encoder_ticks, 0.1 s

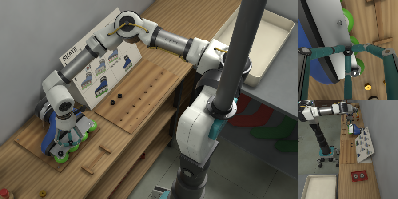R joints 96 -3 -124 70 -71 60 113, 498 150 93, 0 0 -100, -69 72 0, 16, tips 0 -14 199, 12 7 199, -13 7 199. Torso joints 443. Base. Camera -178 689 1487, 30 -52 -80, -84 -55 4
3143,2010,633,2849,1244,2729,3336,16,0,-14,199,12,7,199,-13,7,199,443,0,0,2048

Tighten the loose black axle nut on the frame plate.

3162,1999,600,2853,1278,2703,3749,2,0,-12,198,9,5,198,-10,4,198,443,0,0,2048
